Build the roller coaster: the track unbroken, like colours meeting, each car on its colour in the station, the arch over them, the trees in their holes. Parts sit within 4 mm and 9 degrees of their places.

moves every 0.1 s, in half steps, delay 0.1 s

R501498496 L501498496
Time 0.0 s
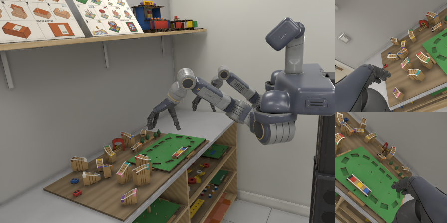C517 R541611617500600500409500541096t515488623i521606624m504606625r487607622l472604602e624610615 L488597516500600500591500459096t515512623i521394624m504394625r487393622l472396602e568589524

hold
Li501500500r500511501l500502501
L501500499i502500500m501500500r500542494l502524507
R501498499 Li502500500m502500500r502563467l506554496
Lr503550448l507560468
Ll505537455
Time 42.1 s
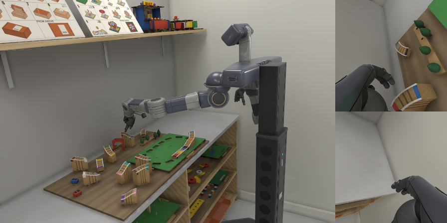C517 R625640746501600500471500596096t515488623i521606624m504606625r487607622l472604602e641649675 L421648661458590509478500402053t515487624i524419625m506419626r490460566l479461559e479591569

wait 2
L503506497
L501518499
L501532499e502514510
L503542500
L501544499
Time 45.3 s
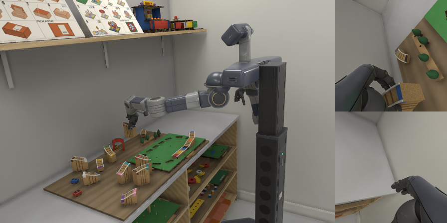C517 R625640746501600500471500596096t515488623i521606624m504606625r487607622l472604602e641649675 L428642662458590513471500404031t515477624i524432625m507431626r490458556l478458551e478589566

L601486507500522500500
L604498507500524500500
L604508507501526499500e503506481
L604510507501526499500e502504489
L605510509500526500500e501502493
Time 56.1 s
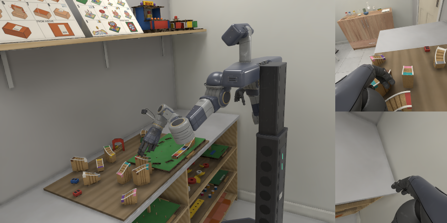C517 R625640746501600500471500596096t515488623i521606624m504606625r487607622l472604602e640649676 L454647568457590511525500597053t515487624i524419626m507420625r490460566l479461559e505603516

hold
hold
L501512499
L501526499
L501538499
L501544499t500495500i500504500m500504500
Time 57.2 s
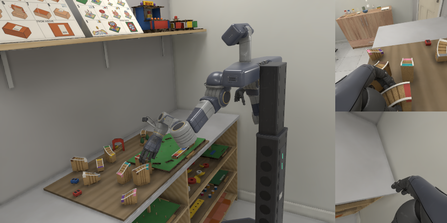C517 R625640746501600500471500596096t515488623i521606624m504606625r487607622l472604602e640649675 L454658568457590511525500597033t515478625i524430626m507430625r490460566l479461559e507608516

L501502499t501486496i499505498m499504498
Lt501487497r500500497l501500497
Li499508499m500507499r500500497
Lt500488498i499508499l501499498
L501498499r500500497l500500498
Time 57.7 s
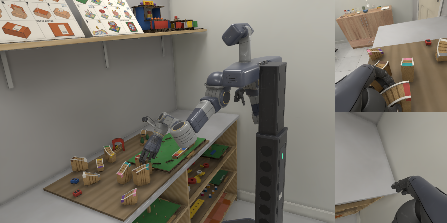C517 R625640746501600500471500596096t515488623i521606624m504606625r487607622l472604602e640649675 L454658568458590511525500597031t516476624i524430625m506430625r490460561l479460556e507608516

L501494499m500506498l500500498
L501486499r500500497l500500498
L501470499
L501462499t500486497r499499498l500499498
L503474500
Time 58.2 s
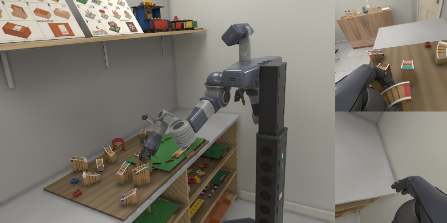C517 R625640746501600500471500596096t515488623i521606624m504606625r487607622l472604602e640649675 L454654568458590511525500597031t515477624i523431625m506430625r491460558l479460553e506607516

hold
Lr500499499l500499499
hold
hold
Lr500498499
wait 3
L495492514500506500500e488492508
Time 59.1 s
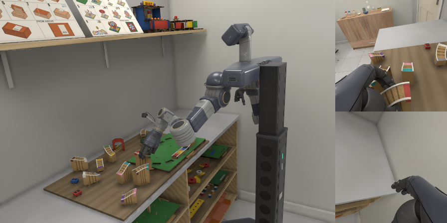C517 R625640746501600500471500596096t515488623i521606624m504606625r487607622l472604602e640649675 L454652568458590511525500597031t514476624i523431625m506430625r490457556l478458551e506606516

L486484530500514500500e478484513
L480482546500522500500e473484518
L475486561500528500500e469486526
L473490569500532500500e468488530
L474492574500536500500e470484527
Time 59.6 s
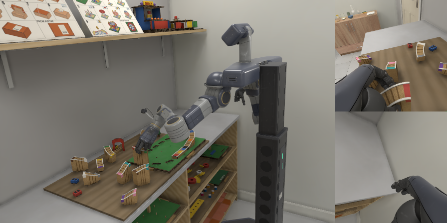C517 R625640746501600500471500596096t515488623i521606624m504606625r487607622l472604602e640649676 L449649580461590518542500591031t514476624i523431625m506430625r490457556l478458551e500603520

L477494571501538501500
L481494566501538501500
L483496560500538500500
L488496559500538500500e486486512
L490496556501536501500e489486509
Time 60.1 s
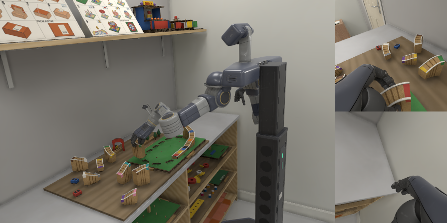C517 R625640746501600500471500596096t515488623i521606624m504606625r487607622l472604602e640649675 L443648600470590531572500570031t514476624i523431625m506430625r490457556l478458551e494600526

L492498554501538501500e492488506
L494498551500538500500e493490505
L497498548500538500500t502487497e495492506
L498496547501538501500e496490504
L500498545501536501500e495492506
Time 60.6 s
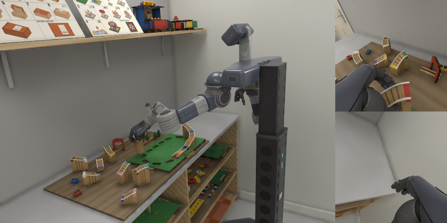C517 R625640746501600500471500596096t515488623i521606624m504606625r487607622l472604602e640649676 L442647615483590540592500540031t514477624i523431625m506430625r490457556l478458551e492596529

L501498544500536500500e493492507
L504496544501538499500e493488507
L505496542503538500500e495488506
L508498542501538501500e492484509
L509498541500538500500e491484510
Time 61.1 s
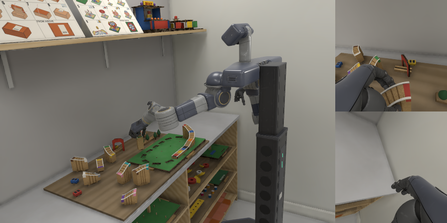C517 R625640746501600500471500596096t515488623i521606624m504606625r487607622l472604602e640649675 L443647628498590544600500505031t515477624i523430625m506430625r490457556l478458551e490593530

L511496539500536500500e489486515
L512496540500536500500e488484516
L513498539500538500500e488480516
L515498537501538501500e488482519
L518496537501538501500
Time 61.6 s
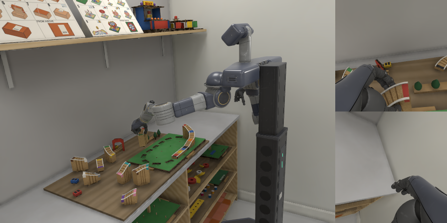C517 R625640746501600500471500596096t515488623i521606624m504606625r487607622l472604602e640649675 L446647639514590541595500469031t515476624i523431625m506430625r490457556l478458551e487588534

L520496537500538500500
L522498538500538500500
L523498537500538500500
L526498537500538500500
L529498537500538500500
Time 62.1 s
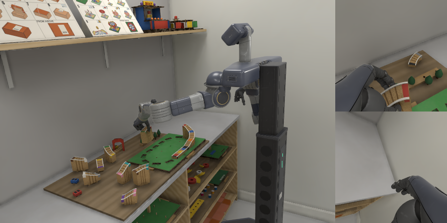C517 R625640746501600500471500596096t515488623i521606624m504606625r487607622l472604602e640649675 L452647650527590534578500438031t515476624i523431625m506430625r490457556l478458551e484588541

L532498537500538500500
L533498535501538501500
L536498535501538501500e491522543
L539498535500536500500e490512547
L542496537500536500500
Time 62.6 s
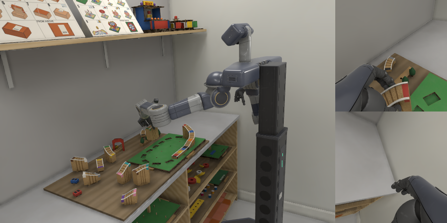C517 R625640746501600500471500596096t515488623i521606624m504606625r487607622l472604602e640649675 L461646660538590522551500414031t515476624i523431625m506430625r490457556l478458551e482595551

L546498536500538500500
L549498536500538500500
L554498535501538501500
L561498536501538501500e497502554
L569500537499536501500
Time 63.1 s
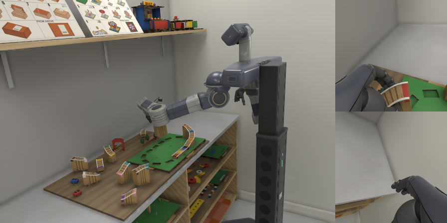C517 R625640746501600500471500596096t515488623i521606624m504606625r487607622l472604602e640649675 L475646670543590508517500401031t515476624i523431625m506430625r490457556l478458551e480599564

L574502537499536501500
L581508532500534500500
L584514529501530499500e507508549
L572520522500518500500
L554522511500506500500
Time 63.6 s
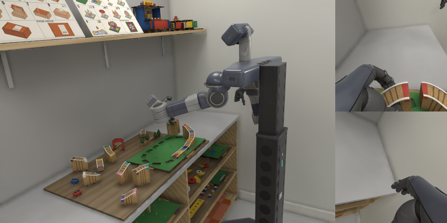C517 R625640746501600500471500596096t515488623i521606624m504606625r487607622l472604602e640649675 L496649679543590493486500401031t515476624i523431625m506430625r490457556l478458551e481600579

L534520501
L518514498
L508508497t500487497i500506499
hold
hold
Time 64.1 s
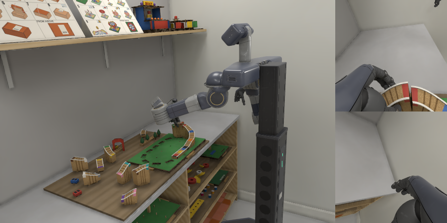C517 R625640746501600500471500596096t515488623i521606624m504606625r487607622l472604602e640649675 L503653680543590493485500401031t515476624i524431625m506430625r490457556l478458551e482603581

hold
hold
hold
L498498496
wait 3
L507498495503500505500
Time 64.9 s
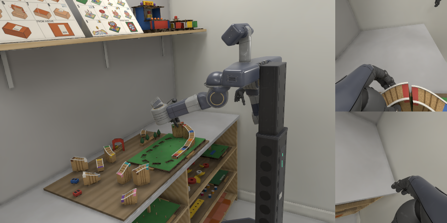C517 R625640746500600500471500596096t515488623i521606624m504606625r487607622l472604602e640649675 L503653680543590493485500401031t514476624i524431626m507430625r490457556l478458551e482603581

L511498494505500510500
L508500494503500508500
L504502496
L501506499
L500508497
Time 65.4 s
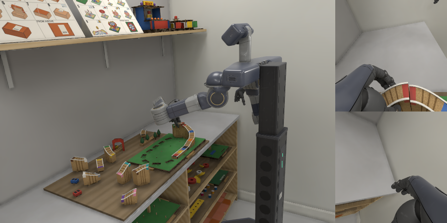C517 R625640746500600500471500596096t515488623i521606624m504606625r487607622l472604602e640649675 L504653679538592495485501401031t514476624i524431626m507430625r490457556l478458551e482603579

L500508497
L500508497t502487497m499506498
L501508499
L501506499
hold
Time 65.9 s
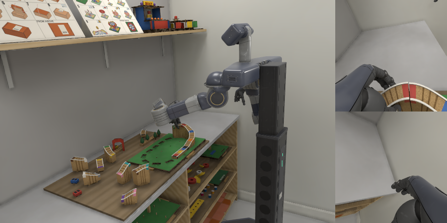C517 R625640746500600500471500596096t515488623i521606624m504606625r487607622l472604602e640649675 L504656679538592495485501401031t515476624i524431626m506430625r490457556l478458551e482604579

hold
L501500496t501490498i499505499m500504499
Lt500497500i500502500m500502500
Lt500501500i500499500m500499500
L501500499t500502500i500498500m500498500
Lt500503500i500496500m500497500
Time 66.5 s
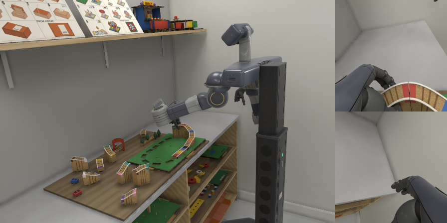C517 R625640746500600500471500596096t515488623i521606624m504606625r487607622l472604602e640649675 L504656679538592495485501401034t515478624i524429626m506429625r490457556l478458551e482604579

Lt500503500m500497500
Li500497500
Lr500501502l500500503
L500496497t500503500i500497500m500497500r500502506l501502505
L500484497i500497500m500497500r500502504l500501503
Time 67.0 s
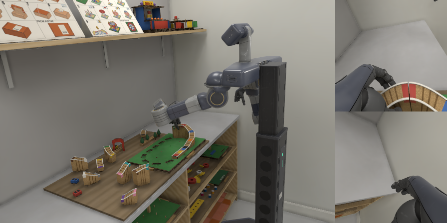C517 R625640746500600500471500596096t515488623i521606624m504606625r487607622l472604602e640649675 L504656679538592495485501401041t514481624i524425626m506426625r490458557l478458553e482605579

L500470497500498500500t501503500i500497500m500497500r500501506l501502505e494480497
L492456490500494500500t501504500i500496500m500496500r500501505e489470488
L481448483501486501500e489468474
L459458468501476501500r500500502l500500502e490472451
L440474457500468503500r500500501l500500501
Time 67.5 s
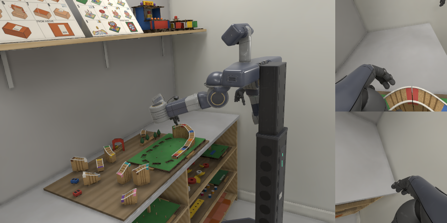C517 R625640746500600500471500596096t515488623i521606624m504606625r487607622l472604602e640649675 L501646677538593499493502400051t515486624i524420626m506420625r490460565l479461559e480599575

L434488451499464501500
L437492454499462501500
L441496458500462503500e503480443
L445500459500464503500e503476452
L448500462499464501500
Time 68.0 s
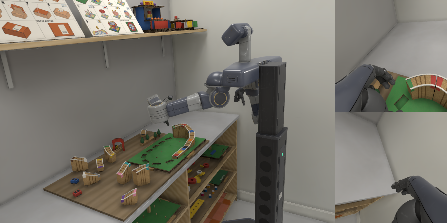C517 R625640746501600500471500596096t515488623i521606624m504606625r487607622l472604602e640649675 L483644666534593511528501404052t515487624i524420626m506420625r490460566l479461560e480593558

L450500463497464503500
L451500464499464504500
L451500464500462503500
L453500466499462501500e504468477
L456500466496464502500
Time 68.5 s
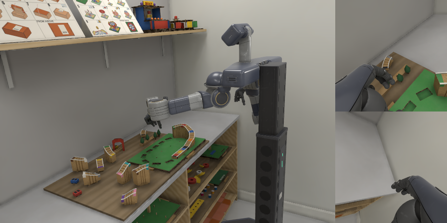C517 R625640746501600500471500596096t515488623i521606624m504606625r487607622l472604602e640649676 L468644656526594521559501419052t515487624i524420626m506420625r490460566l479461560e481587547

L454498467497464503500
L456500468499462501500
L457500467499462501500
L456500468499462501500
L456500468497464500500e500492500
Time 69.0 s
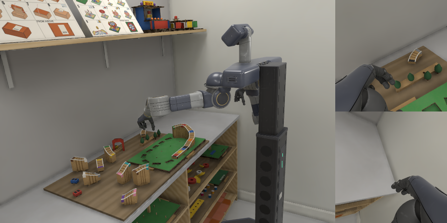C517 R625640746501600500471500596096t515488623i521606624m504606625r487607622l472604602e641650676 L455645648516595527583501445052t515487624i524420626m506420625r490460566l479461560e483582543

L456500468497464500500
L456500468496462502500
L457500470496462502500
L457498470499464501500e496498510
L456500468499464501500e496496510
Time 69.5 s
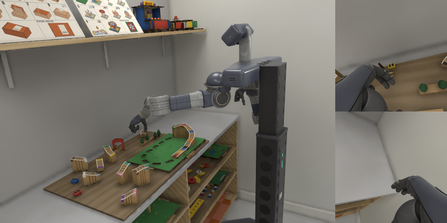C517 R625640746501600500471500596096t515488623i521606624m504606625r487607622l472604602e640649675 L441645639505596528598500481052t515487624i524420626m506420625r490460566l479461560e483581543

L454500467497462500500e494500516
L454500467497462500500e494500519
L453500469497464500500e493500520
L452500467496464499500e493502523
L450498466497464500500e493502523
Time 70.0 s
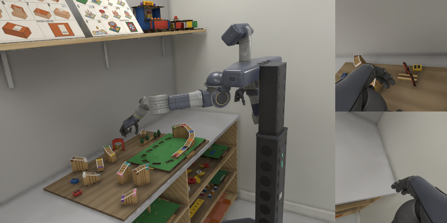C517 R625640746501600500471500596096t515488623i521606624m504606625r487607622l472604602e640649675 L428645631497596526599500513052t515487624i524420626m506420625r490460566l479461560e481581546

L449500465497464500500e493504526
L447500463497464500500e492502530
L444500461497462500500e492502533
L440502459499462499500e492506536
L438506458499464499500e491512543
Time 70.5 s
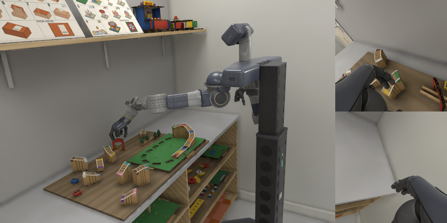C517 R625640746501600500471500596096t515488623i521606624m504606625r487607622l472604602e640649675 L412646621489597521588500547052t515487624i524420626m506420625r490460566l479461560e480581553

L441510461497470500500e494514540
L450514466499476499500e496514537
L466518475499484499500
L479518484499492501500
L491512492
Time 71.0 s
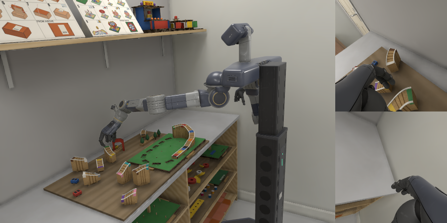C517 R625640746501600500471500596096t515488623i521606624m504606625r487607622l472604602e640649675 L399650612486598517575499566052t515487624i524420626m506420625r490460566l479461560e478584563

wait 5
L503498500
hold
hold
hold
L503508500
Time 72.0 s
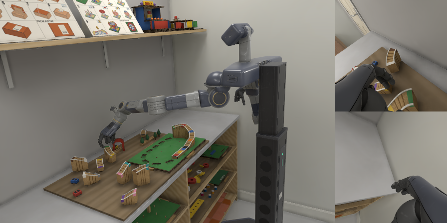C517 R625640746501600500471500596096t515488623i521606624m504606625r487607622l472604602e640649675 L398651612485598516575500566052t515487624i524420626m506420625r490460566l479461560e478586564

L501520499
L501534499
L501542499
L501544499
L503540500t500495500i500505500m500504500
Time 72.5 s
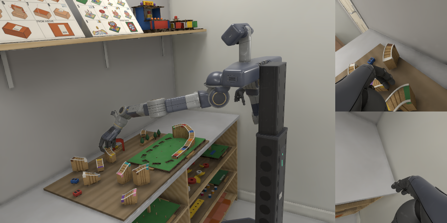C517 R625640746501600500471500596096t515488623i521606624m504606625r487607622l472604602e640649675 L398659612485598517575500566052t515487624i524420626m506420625r490460566l479461560e479590565

L504526498t500488500i500513500m500512500
L503516497t500488500
Lt500490500m500510500
Lt500501500m501500500
Lt500495499i499504499m500501499l500500499
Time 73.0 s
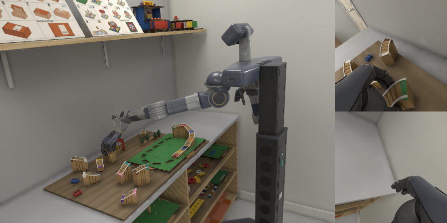C517 R625640746500600500471500596096t515488623i521606624m504606625r487607622l472604602e640649675 L398664612485598516575500566033t515478625i524430626m506430626r490460566l479461560e479594566

Lt500489497i499507498m500504498r500500497l500500497
Lt501485496i499508498m499506498l501500497
Lr500500497
Lt501485497i499509498m500507498r500500497l501499498
Lt501486497l501499498
L501494499r500500497l500500498
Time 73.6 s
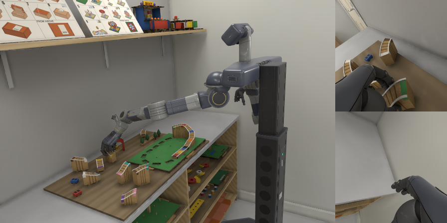C517 R625640746501600500471500596096t515488623i521606624m504606625r487607622l472604602e640649675 L398665612485598516575500566031t515477624i524431626m506431625r490460561l479460556e479594566

L501484499r500500497l500500498
L501470499e497482497
L501462499r500499498l500499498e496474499
L503472500
hold
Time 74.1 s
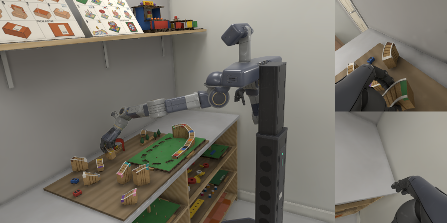C517 R625640746501600500471500596096t515488623i521606624m504606625r487607622l472604602e640649675 L398659612485598516575500566031t515477624i524432626m507431625r491459558l479460553e479590565

Lr499499499l500499499
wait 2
L501498499r500499499
L510498504500502500500
L524496516500508500500
L538494526500516500500
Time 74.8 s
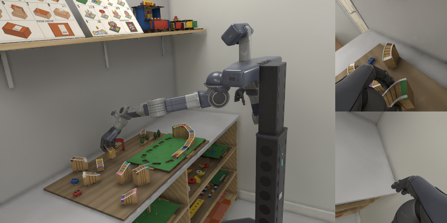C517 R625640746501600500471500596096t515488623i521606624m504606625r487607622l472604602e640649675 L399658613486598517576500565031t515477624i524432626m507431625r490458556l478458551e479589564

L550494534500522500500
L559494539500528500500e500490479
L565494545500532500500e503486476
L563492546501534499500e503490479
L560494543501536499500e502490483
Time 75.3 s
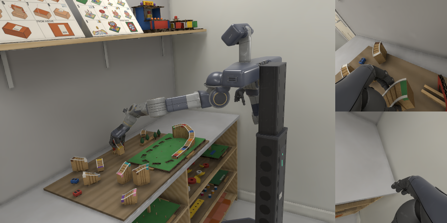C517 R625640746501600500471500596096t515488623i521606624m504606625r487607622l472604602e640649675 L413657623489598519588500547031t515477624i524432626m507431625r490458556l478459551e479587558

L558494544501536501500
L556494539500536500500
L554494538501536499500
L552494538501534499500e501492493
L552494538500534500500
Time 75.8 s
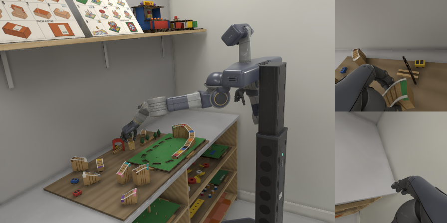C517 R625640746501600500471500596096t515488623i521606624m504606625r487607622l472604602e640649676 L429656635497597522599500514031t515477624i524432626m507431625r490458556l478459551e480585554

L552494538500536500500
L550494537501536501500
L551496535503536500500t502485497r500499499e500494500
L551496535501536499500
L550494537500536500500
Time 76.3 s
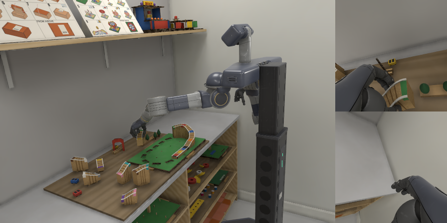C517 R625640746501600500471500596096t515488623i521606624m504606625r487607622l472604602e641649676 L443654645504597522598500481031t515477624i524432626m507431625r490458556l478459551e480584553

L553494540500534500500
L555494541500534500500e497494516
L556494539500536500500e495488520
L556494539501536499500e496490523
L560496543501536499500e496498526
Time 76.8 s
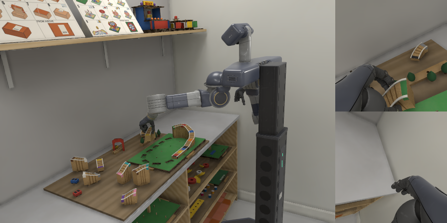C517 R625640746501600500471500596096t515488623i521606624m504606625r487607622l472604602e640649675 L457653656511598519586500449031t516477624i524432626m507431625r490457556l478458551e479582556

L563496546501536501500e495500533
L569502549501534501500e495502539
L569506549501532499500
L565512542501524499500
L553520531500514500500
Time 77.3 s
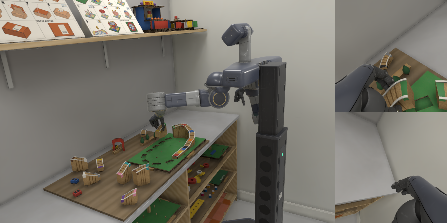C517 R625640746501600500471500596096t515488623i521606624m504606625r487607622l472604602e640649675 L476654670517597515564501424031t516477624i524432626m507431625r490457556l478458551e478582565

L536522519
L520518510
L511512502
hold
hold
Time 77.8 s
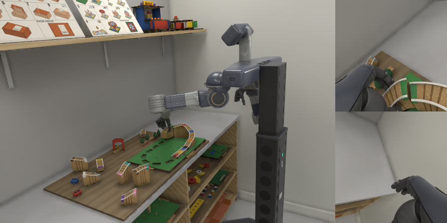C517 R625640746501600500471500596096t515488623i521606624m504606625r487607622l472604602e640649675 L485659675518597514560500420031t516477624i524432626m507431625r490457556l478458551e478587571

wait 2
L500500497
Le500496503
hold
L500498497
hold
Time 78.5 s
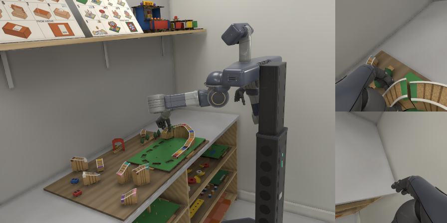C517 R625640746500600500471500596096t515488623i521606624m504606625r487607622l472604602e640649675 L484659675518597514560500420031t516477624i524432626m507431625r490457556l478458551e478586571

hold
L501500499500502500500
L504502498
L504504498
L504504498
L501506499
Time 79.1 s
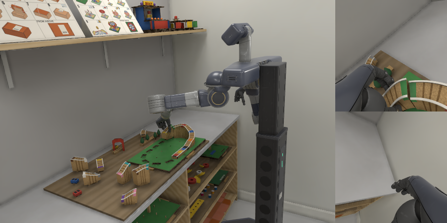C517 R625640746500600500471500596096t515488623i521606624m504606625r487607622l472604602e640649675 L485660675518597514559500419031t516477624i524432626m507431625r490457556l478458551e478587572

L500508497
L500508497
L501508499
L501508499
L501506499
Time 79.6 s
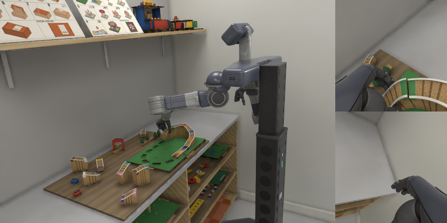C517 R625640746501600500471500596096t515488623i521606624m504606625r487607622l472604602e640649675 L485662675518597514559500419031t516477624i524432626m507431625r490457556l478458551e478589572

hold
hold
Lt502489498i499506499m499504499
Lt501496500i500502500m500502500
Lt500501500i500499500m500499500
Lt500502500i500498500m500498500
